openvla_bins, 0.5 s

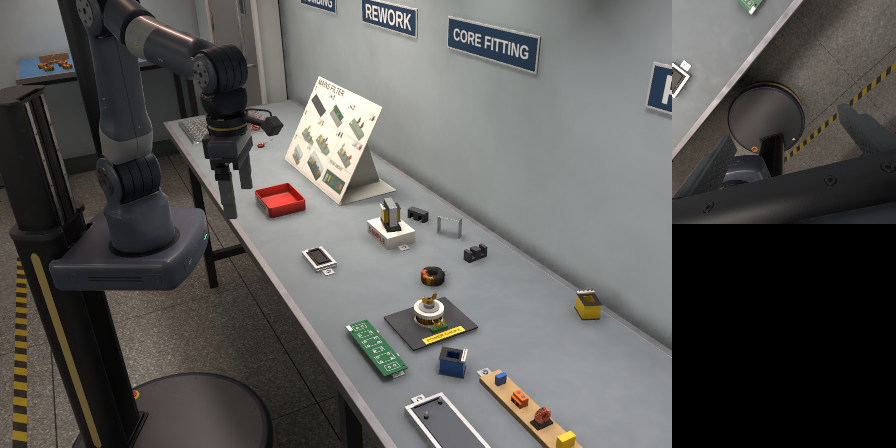R -171 -48 1069, 6 88 47, -9 47 -88, 110. Base. Camera 771, -6 -88 -47

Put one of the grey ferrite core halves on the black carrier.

129 129 127 128 128 128 255 170 91 144
